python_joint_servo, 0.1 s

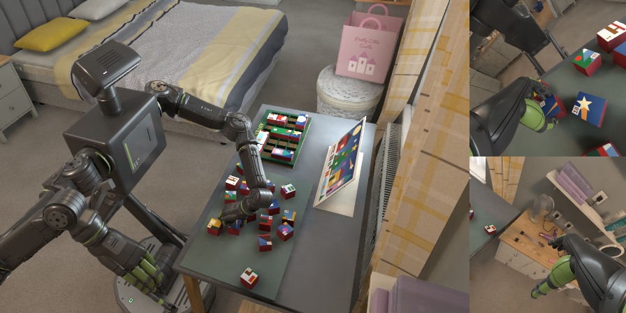R joints 99 94 -59 120 -87 92 -153, 351 -410 1176, 0 0 -100, 100 0 0, 96, tips 15 -12 123, 21 106 124, 4 106 125, -13 107 122, -28 104 102. L joints 73 10 -99 64 112 -91 -123, 402 33 810, 0 0 -100, 100 8 0, 43, tips 15 -17 124, 24 -75 126, 6 -75 125, -10 -40 66, -22 -39 59. Torso joints 434. Base. Camera 739 -706 1909, -29 67 -68, 93 36 -4
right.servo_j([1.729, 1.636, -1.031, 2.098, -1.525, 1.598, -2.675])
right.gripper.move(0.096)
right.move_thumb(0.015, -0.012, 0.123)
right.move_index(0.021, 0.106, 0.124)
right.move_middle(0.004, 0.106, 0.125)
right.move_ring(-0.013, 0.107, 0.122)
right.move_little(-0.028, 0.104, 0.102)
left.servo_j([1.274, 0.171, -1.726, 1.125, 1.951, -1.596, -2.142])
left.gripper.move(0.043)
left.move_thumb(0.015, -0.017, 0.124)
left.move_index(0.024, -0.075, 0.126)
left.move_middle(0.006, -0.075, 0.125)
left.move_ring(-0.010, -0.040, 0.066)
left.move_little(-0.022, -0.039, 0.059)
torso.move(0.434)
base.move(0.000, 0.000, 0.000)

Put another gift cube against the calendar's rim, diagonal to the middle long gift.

left.servo_j([1.273, 0.171, -1.728, 1.125, 1.948, -1.592, -2.141])
left.gripper.move(0.027)
left.move_thumb(0.016, -0.032, 0.122)
left.move_index(0.023, -0.068, 0.125)
left.move_middle(0.006, -0.069, 0.123)
left.move_ring(-0.010, -0.040, 0.063)
left.move_little(-0.021, -0.039, 0.056)
